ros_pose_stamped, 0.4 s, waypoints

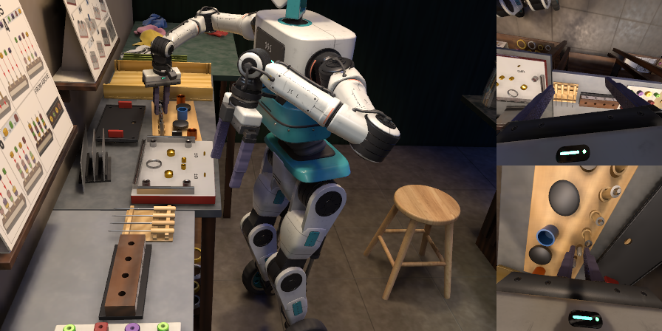R 394 -374 40, 1 -17 -99, 100 6 0, 22. L 396 351 212, 21 0 -98, 0 100 0, 128. Base. Camera 746 1279 806, -35 -79 -51, -93 37 7
right_pose: {position: {x: 0.3936, y: -0.3735, z: 0.0401}, orientation: {x: 0.684, y: 0.724, z: -0.058, w: 0.062}}
right_gripper: {position: 0.0217}
left_pose: {position: {x: 0.3965, y: 0.3505, z: 0.2120}, orientation: {x: 0.001, y: 0.994, z: 0.000, w: 0.108}}
left_gripper: {position: 0.1280}
base: {forward: 0.0000, left: 0.0000, turn_left: 0.000}

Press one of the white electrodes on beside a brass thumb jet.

right_pose: {position: {x: 0.3939, y: -0.3733, z: 0.0406}, orientation: {x: 0.684, y: 0.724, z: -0.057, w: 0.062}}
right_gripper: {position: 0.0000}
left_pose: {position: {x: 0.3964, y: 0.3506, z: 0.2120}, orientation: {x: 0.001, y: 0.994, z: 0.000, w: 0.108}}
